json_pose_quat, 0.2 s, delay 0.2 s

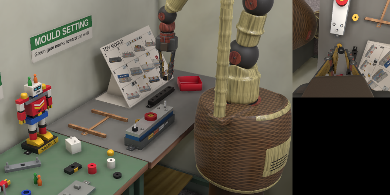R 403 63 204, 0 0 -100, 86 51 0, 22. Base. Camera -1071 1474 1017, 68 -60 -42, -66 -75 0
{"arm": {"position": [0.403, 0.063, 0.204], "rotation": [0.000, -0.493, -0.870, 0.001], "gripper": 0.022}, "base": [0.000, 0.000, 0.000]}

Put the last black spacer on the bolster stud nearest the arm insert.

{"arm": {"position": [0.357, 0.110, 0.153], "rotation": [0.004, -0.437, -0.900, 0.000], "gripper": 0.014}, "base": [0.000, 0.000, -0.001]}
